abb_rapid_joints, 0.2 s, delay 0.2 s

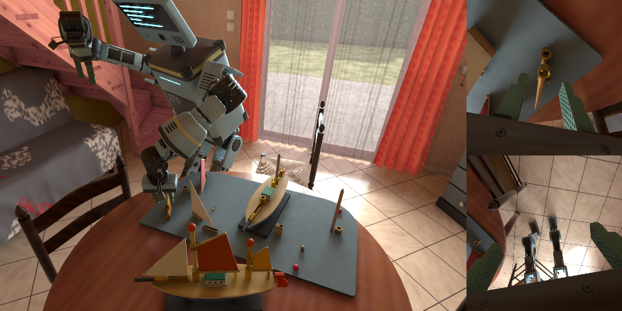R joints 134 24 -73 86 -72 115 -111, 476 -114 463, 0 0 -100, 0 -100 0, 110. L joints -38 130 29 91 128 -59 61, 472 383 119, -18 -19 -97, 73 -68 0, 40. Torso joints 431. Base. Camera 858 1113 779, -61 -60 -51, -71 71 1
T_ROB_R: MoveAbsJ [133.8,23.7,-72.9,85.8,-72.0,115.3,-111.2], vmax, fine, tool0;
T_ROB_R: g_MoveTo 110.0;
T_ROB_L: MoveAbsJ [-38.2,129.9,28.9,90.7,128.1,-59.0,61.3], vmax, fine, tool0;
T_ROB_L: g_MoveTo 40.4;
Set_torso [430.9];
Set_base [0.0,0.0,0.0];

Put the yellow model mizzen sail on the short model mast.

T_ROB_R: MoveAbsJ [133.8,23.6,-72.9,85.7,-72.0,115.3,-111.2], vmax, fine, tool0;
T_ROB_L: MoveAbsJ [-39.5,130.0,28.9,90.6,127.8,-57.6,61.3], vmax, fine, tool0;
Set_base [0.1,-0.1,0.0];
